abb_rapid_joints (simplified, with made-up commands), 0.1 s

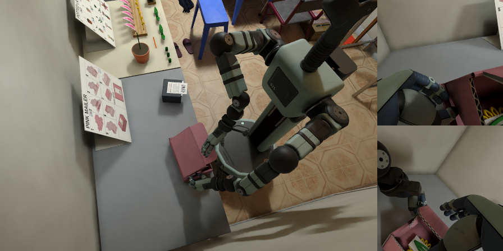R joints 115 3 65 111 52 33 12, 476 86 205, 12 28 -95, 98 14 16, 81, tips 12 -11 103, 18 89 104, 3 90 106, -10 90 102. L joints 106 10 -4 87 -38 20 9, 593 139 82, 8 -64 -76, -99 -10 -1, 16, tips 17 -26 104, 18 -52 104, 3 -57 105, -11 -58 102. Torso joints 779. Base. Camera 752 297 1161, -21 -35 -91, -90 43 4
T_ROB_R: MoveAbsJ [115.3,2.8,64.5,111.0,52.2,32.7,11.6], v10, fine, tool0;
T_ROB_R: g_MoveTo 80.6;
T_ROB_R: Set_thumb [12.4,-10.5,103.2];
T_ROB_R: Set_index [17.5,89.3,104.2];
T_ROB_R: Set_middle [3.3,89.9,105.5];
T_ROB_R: Set_ring [-10.4,90.0,102.2];
T_ROB_L: MoveAbsJ [106.0,10.4,-3.7,86.8,-37.8,20.0,8.5], v10, fine, tool0;
T_ROB_L: g_MoveTo 16.0;
T_ROB_L: Set_thumb [16.7,-25.7,103.7];
T_ROB_L: Set_index [18.1,-51.7,103.7];
T_ROB_L: Set_middle [3.3,-57.0,104.8];
T_ROB_L: Set_ring [-10.7,-58.0,102.0];
Set_torso [778.8];
Set_base [0.0,0.0,0.0];

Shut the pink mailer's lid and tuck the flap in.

T_ROB_R: MoveAbsJ [114.8,3.8,64.3,108.6,50.3,30.1,8.5], v100, fine, tool0;
T_ROB_R: Set_thumb [12.6,-10.6,103.5];
T_ROB_R: Set_index [17.5,89.2,104.5];
T_ROB_R: Set_middle [3.3,89.8,105.6];
T_ROB_R: Set_ring [-10.4,89.9,102.2];
T_ROB_L: MoveAbsJ [105.1,10.2,-3.6,85.9,-37.4,19.7,8.7], v40, fine, tool0;
T_ROB_L: g_MoveTo 22.1;
T_ROB_L: Set_thumb [12.8,-22.7,104.3];
T_ROB_L: Set_index [17.9,-56.9,105.2];
T_ROB_L: Set_middle [3.0,-56.5,105.5];
T_ROB_L: Set_ring [-9.9,-57.6,101.7];
Set_base [0.1,0.0,0.0];
